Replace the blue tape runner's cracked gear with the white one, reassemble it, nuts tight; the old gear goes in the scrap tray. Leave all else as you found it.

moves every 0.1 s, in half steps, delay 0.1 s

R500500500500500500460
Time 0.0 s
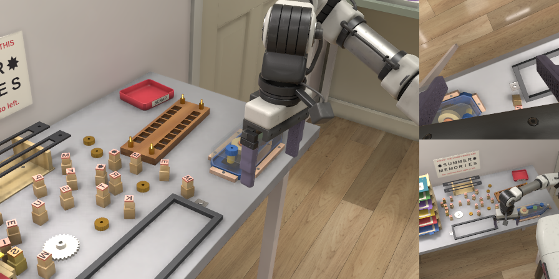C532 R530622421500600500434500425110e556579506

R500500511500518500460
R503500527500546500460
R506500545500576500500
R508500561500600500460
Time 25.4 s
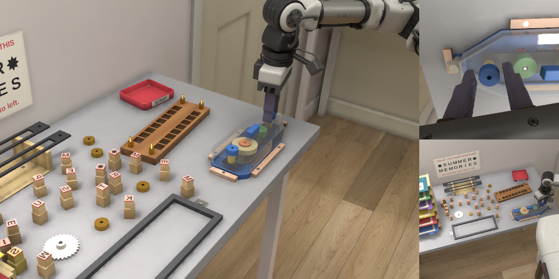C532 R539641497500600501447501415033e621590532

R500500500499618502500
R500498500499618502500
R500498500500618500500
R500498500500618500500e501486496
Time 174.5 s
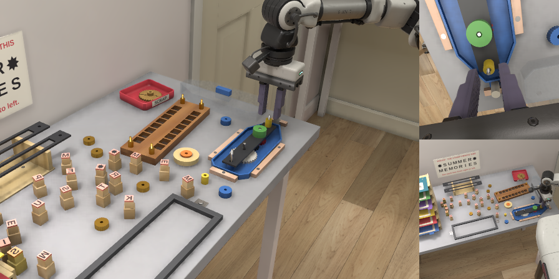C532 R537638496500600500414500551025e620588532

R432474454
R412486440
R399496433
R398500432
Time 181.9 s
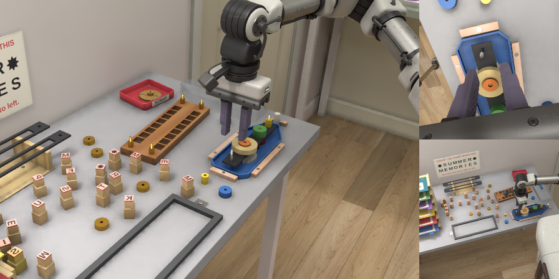C532 R514635461500600500413500550027e578579521

R448524441499502502500
R465536458
R483542478
R494538493
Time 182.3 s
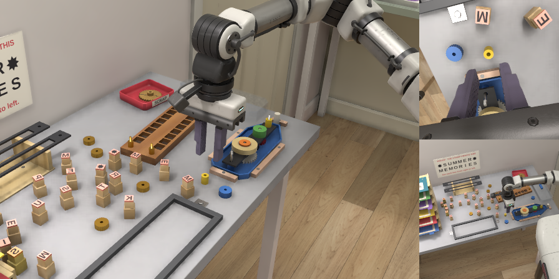C532 R505640450500600500414500551027e567581516

R500524500
hold
hold
hold
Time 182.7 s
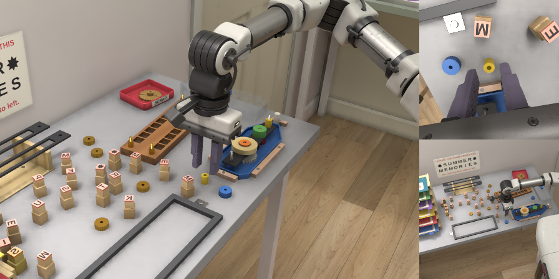C532 R504644450500600500414500551027e566582516

R500516500
R500532500
R500536500
R500526500
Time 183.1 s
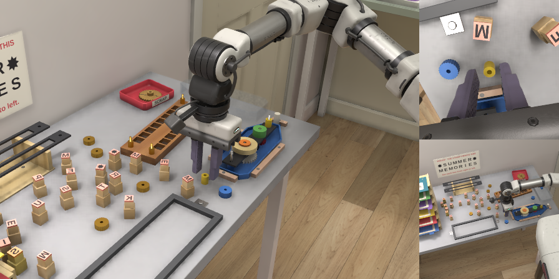C532 R504650450500600500414500551027e566585516

R500514500
hold
hold
R500500500500500500482
hold
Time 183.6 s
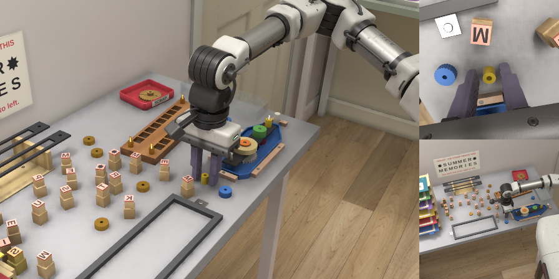C532 R504651450500600500414500551027e565585516

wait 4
R500500500500500500495
hold
hold
R500484500
R500468500
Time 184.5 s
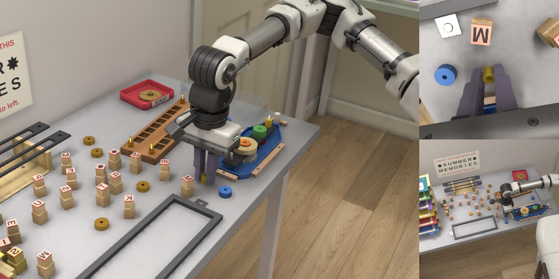C532 R504650450500600500414500551014e566585516

R500450500
R502442501e504482495
R512436509
R524440520
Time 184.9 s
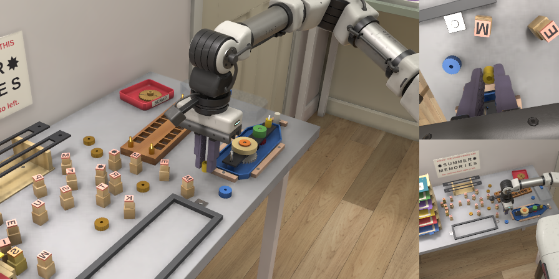C532 R505641450500600500414500551014e568581516

R546460542
R560484555501500498500
R554508549
R533520530
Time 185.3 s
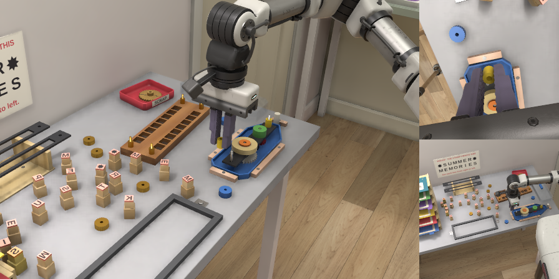C532 R514634458500600500414500551014e580580522

R515518512
hold
hold
hold
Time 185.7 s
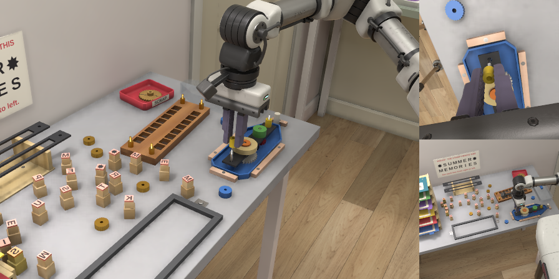C532 R517636461500600500414500551014e582581524

R500502500
R499506502
R499510502
R500512500
R500512500
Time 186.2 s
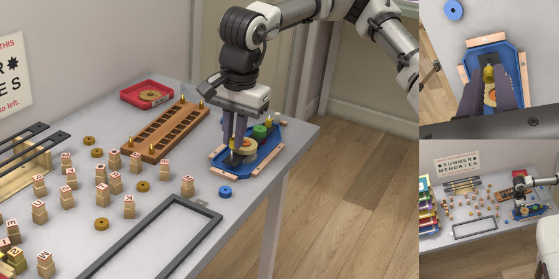C532 R517638461500600500414500551014e582581524

R500512500
R500512500
R500510500
R500510500
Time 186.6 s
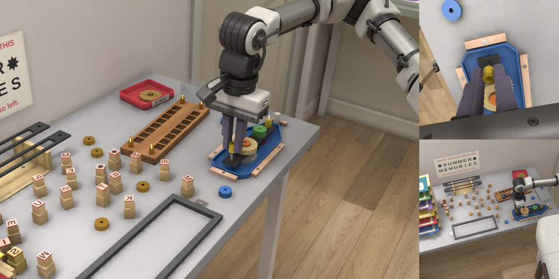C532 R517641461500600500414500551014e582582524

R500510500
R500512500
R498512499
R500512500
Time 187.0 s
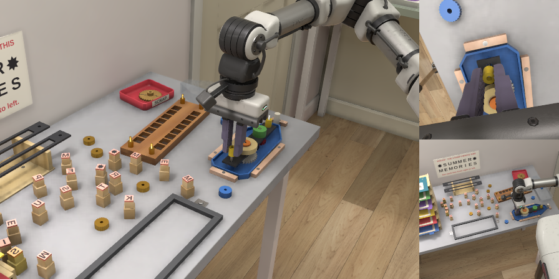C532 R517643461500600500414500551014e582583524

R500510500
R500510500
R500512500
R500510500500500500511
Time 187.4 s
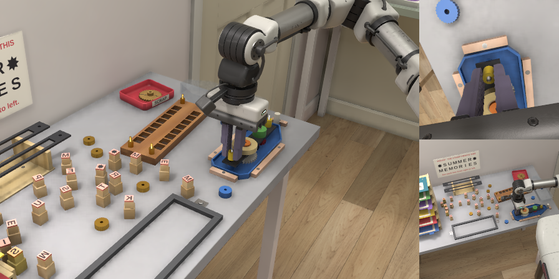C532 R517645461500600500414500551014e581584525

R500506500
hold
hold
hold
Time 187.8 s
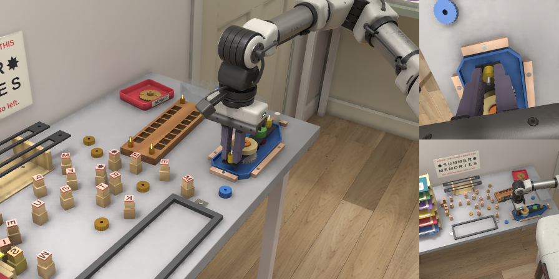C532 R517646461500600500414500551025e581585525

hold
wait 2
R500492500
R500482500
R500468500
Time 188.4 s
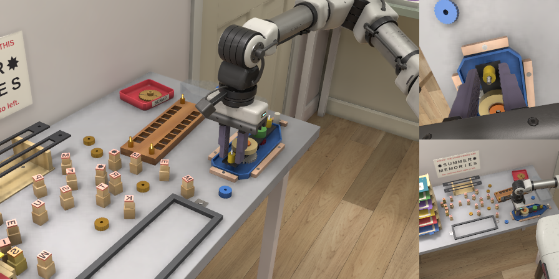C532 R517644461500600500414500551025e581584524

R500460504500496500500
R499454523500480500500
R497456546500462500500
R497468580500444500500
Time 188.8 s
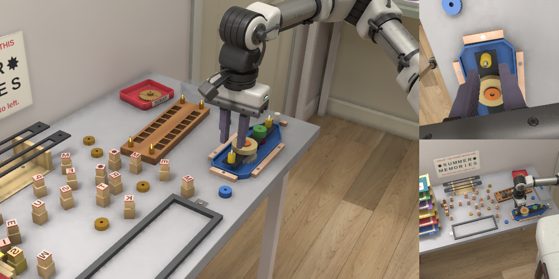C532 R517636465500600500408500539025e585582525

R496482606500432500500
R495494618500426500500
R494500620500426500500
R494500620502426501500e549506513
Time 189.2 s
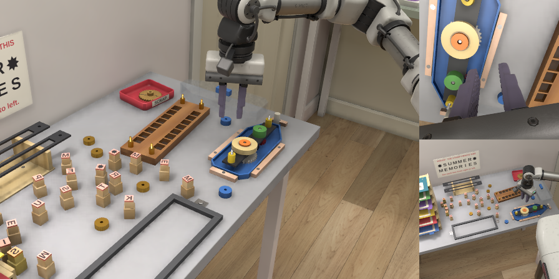C532 R516633488500600499400500491025e594590530

R494500620502424501500e542498508
R496498621502424501500e532502506
R495502618502426501500e525496503
R495506618502428501500e516496502
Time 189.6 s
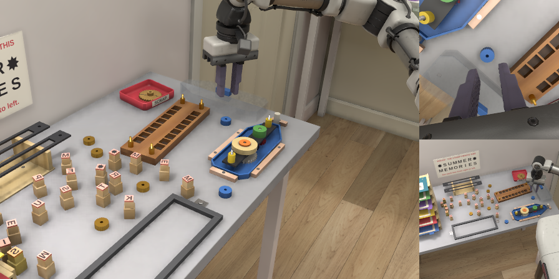C532 R515633512500600499418499442025e602590532

R495512607502430501500
R497522580502444501500
R498526549503462499500
R499516519503482499500
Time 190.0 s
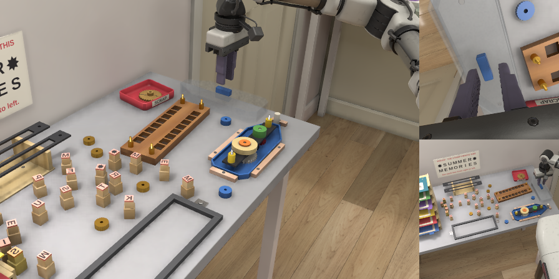C532 R514637529500600500447500415025e603593533

R499506504
hold
hold
R498516499
R498532499
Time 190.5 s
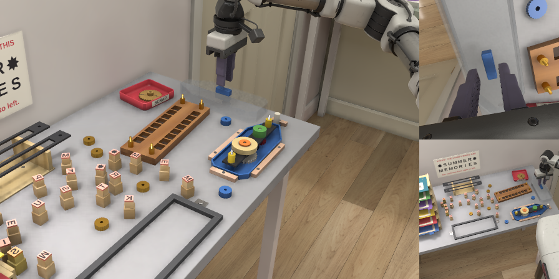C532 R514639530500600500449500414025e603594533

R500536500
R500528500
R500514500
R500506500
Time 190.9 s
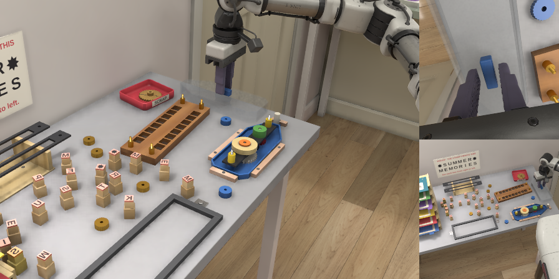C532 R514644530500600500449500414025e603597533

hold
R500500500500498500485
hold
hold
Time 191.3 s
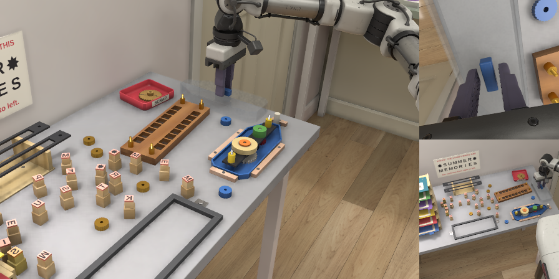C532 R514644530500600500449500414025e603597533

hold
hold
R500500500500500500495
hold
R500500500500500500495
R500500500500500500504
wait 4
R500488500
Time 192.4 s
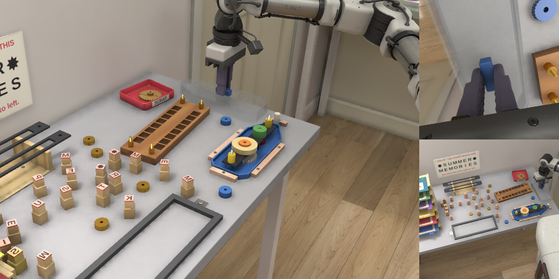C532 R514644530500600500449500414013e603597533

R500476500
R500462500
R501454498
R501448498
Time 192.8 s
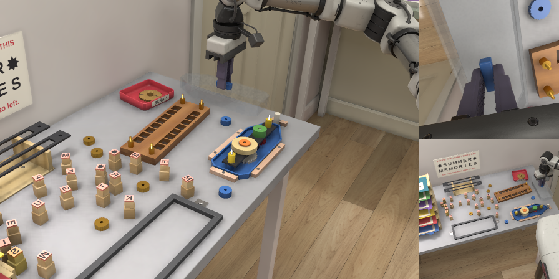C532 R514638530500600500449500414013e603594533

R501448496500504500500
R504450484499522502500
R509454465499544502500
R518462436500564500500
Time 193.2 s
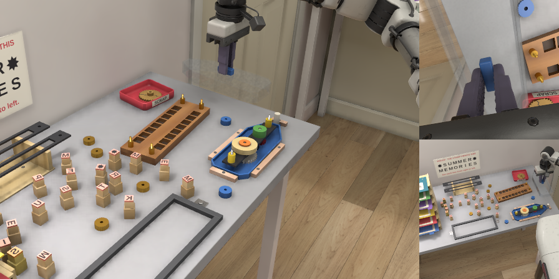C532 R515627525499600500433500426013e603588531

R525476413498578499500
R528490399498584499500
R529496398498584499500
R529500398498584499500
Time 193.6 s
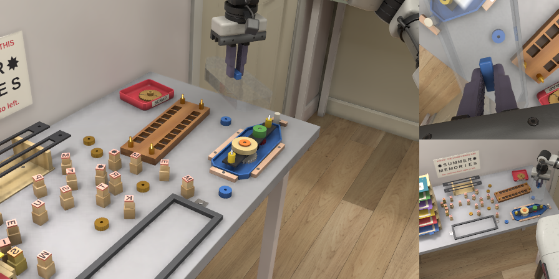C532 R521624505500600501403500475013e607581529

R528502395498586499500e504470489
R530506396498586499500e496484494
R528510401498582499500e485504501
R522518421497570501500e485506501
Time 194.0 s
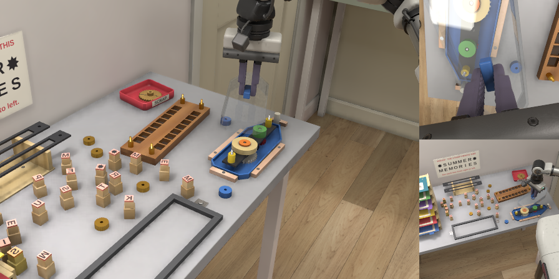C532 R527626485500600500406500533013e606576528

R515530444500554500500e489502500
R508538473500532500500
R502544490
R500540500
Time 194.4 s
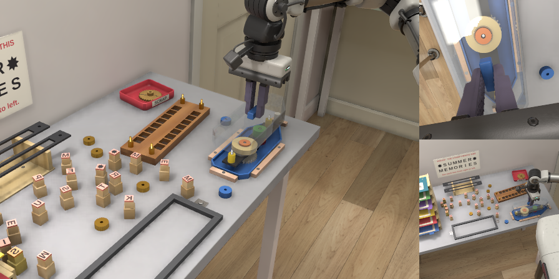C532 R528633480500600500414500550013e604578528

R498532499
R500516500
R500506500
hold
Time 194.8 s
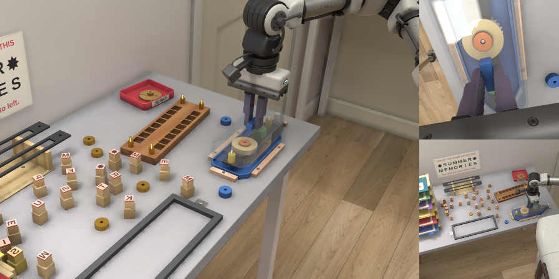C532 R528637480500600500413500550013e604580529

hold
R500500500
R502502501
R502506501
R501508503
R500508500
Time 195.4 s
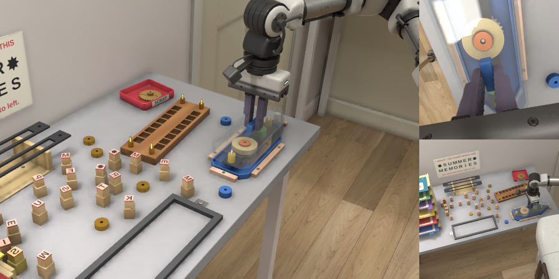C532 R528638480500600500413500550013e604580529

R500508500
R500508500
R500508500
R500508500
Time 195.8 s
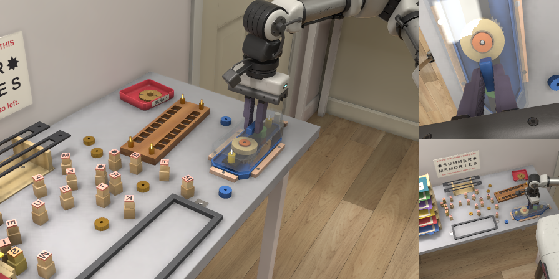C532 R528640480500600500413500550013e604581529

R500508500
R500506500500500500511
hold
hold
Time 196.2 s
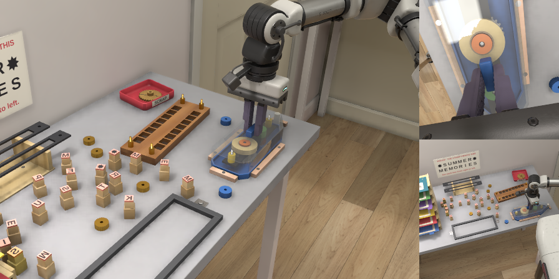C532 R528641480500600500413500550016e604581530

hold
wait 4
R500486500
R499470504500496500509
R491462518500480500500
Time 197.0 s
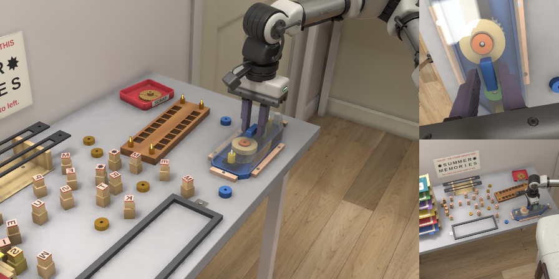C532 R528638480500600500413500549024e604580529

R482464536500460500500
R471476564500438500500
R460488585500424500500
R455504594500418500500
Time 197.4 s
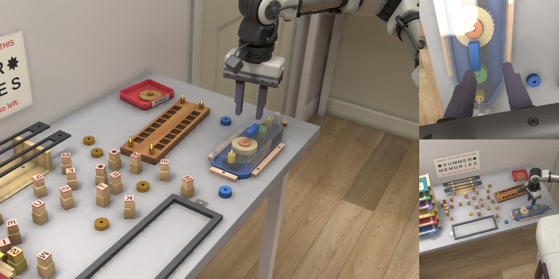C532 R524633489500600500402500520033e604585531

R456520590502418501500
R466542571502424501500
R480558546502436501500
R489556522502460501500
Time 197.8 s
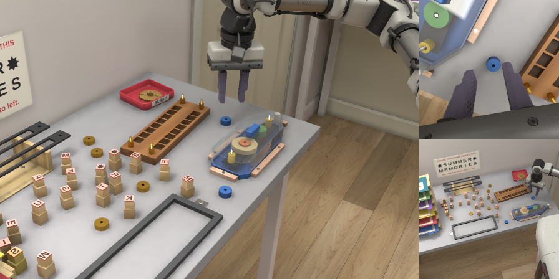C532 R516640506500600499408500461033e602595533

R497540507
R500520500
R501506498500500500500
hold
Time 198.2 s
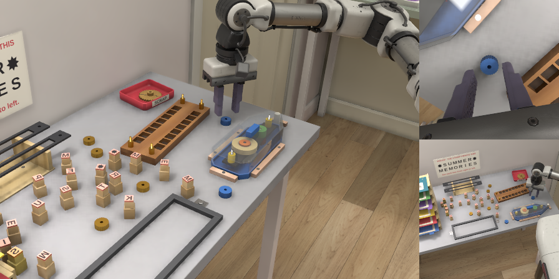C532 R515646507500600500411500455033e602598533

R500500500
R500502500
R500516500
R500528500
R500530500
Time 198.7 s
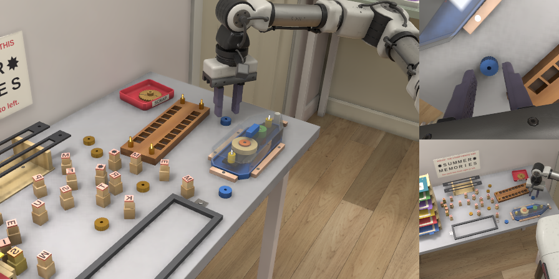C532 R515648507500600500411500455033e602599533

R500522500
R500512500
hold
hold
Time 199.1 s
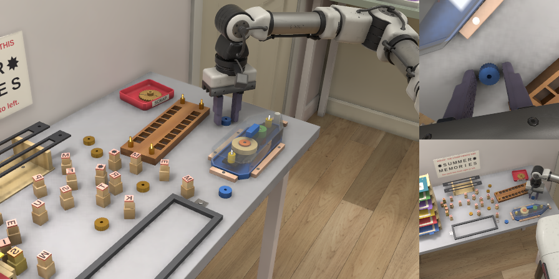C532 R515652507500600500411500455033e602600534

R500500500500500500486
hold
hold
hold
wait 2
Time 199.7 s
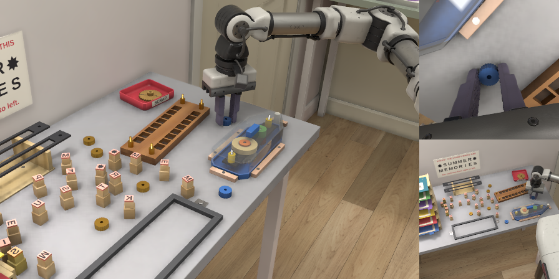C532 R515652507500600500411500455023e602600534

hold
R500500500500500500493
R500500500500500500504
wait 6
R500482500
R500464500
R500448500
R503440499500496500500
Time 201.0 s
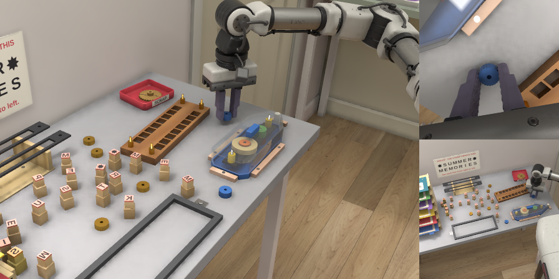C532 R515645507500600500411500455023e602597533

R513438494500482500500
R528442487500464500500e524456494
R556458477500446500500e549456495
R580476467500436500500
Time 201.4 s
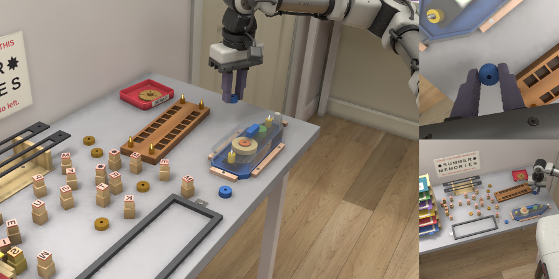C532 R521634505500600500423500436023e607589532

R590498462501434498500
R582514465501440498500
R557522475499454497500
R531524486498470499500
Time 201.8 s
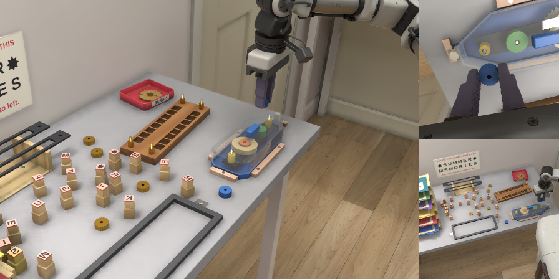C532 R537635498500600500456500410023e619593533

R512518496
R504510500500496500500
hold
hold
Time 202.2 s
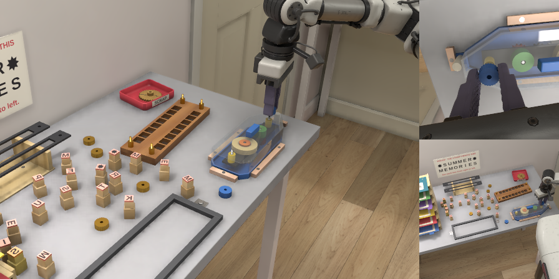C532 R539638497500600500461500408023e620595533

R498500499500498500500
R498502499500484500500e501490498
R500504500500470500500e507474494
R500506500500462500500
R500506500500460500500
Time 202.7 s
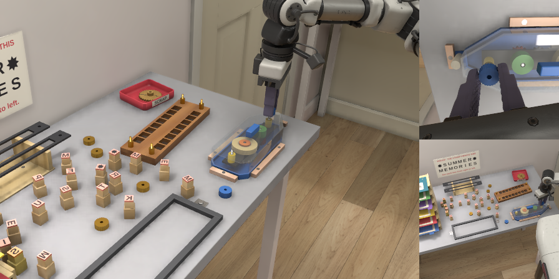C532 R538638497500600500474500403023e621592533

R500506500500458500500
R500506500500460500500
R500506500500460500500
R500506500500460500500
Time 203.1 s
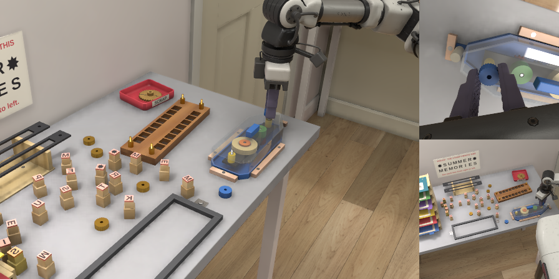C532 R538640497500600500503500400023e620596534

R500504500500460500500
R500504500502462501500
R500504500502476501500
R500502500500490500500
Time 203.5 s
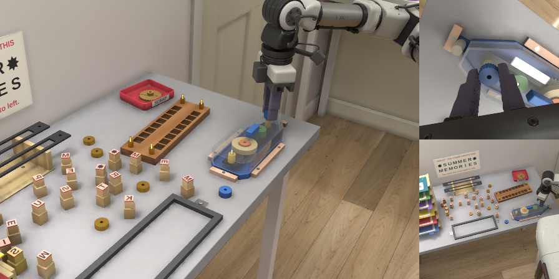C532 R538640497500600500529500404023e619599534

hold
hold
R500502500500542500500
R500502500500586500500e507468494
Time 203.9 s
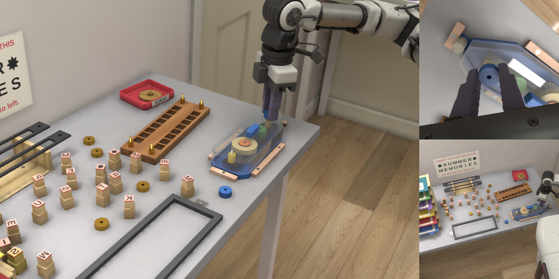C532 R538640497500600500522500403023e620598534

R500502500500610500500
R500502500500612500500
R500502500500612500500
R500502500500612500500
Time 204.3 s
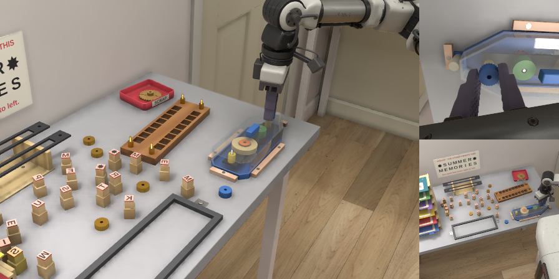C532 R538641497500600500447500415023e621590532

R499502502500612500500
R499502502500612500500
R499502502500612500500e508454486
R499502502499612502500e505474491
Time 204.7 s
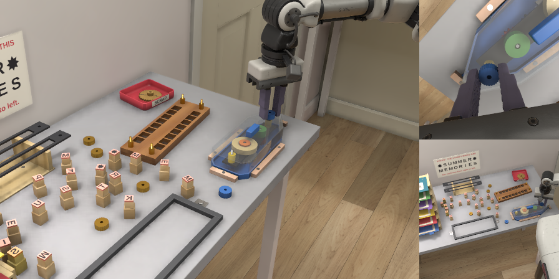C532 R538641497500600500405501468023e622582530

R499502502499612502500e503492497
R499502502499612502500e503498499
R499502502500612500500e502502501
R499502502500612500500e501496498
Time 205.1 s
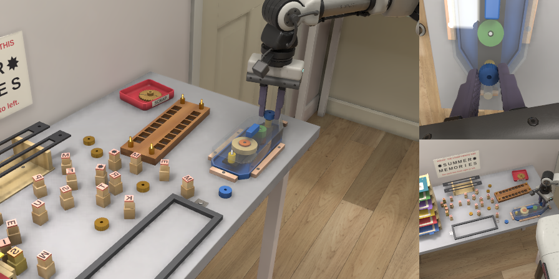C532 R538641497500600500410500544023e623580529

R500502500500612500500e501508503
R500502500500612500500e502500501
R500502500500612500500e501504503
R500502500500612500500e500500500
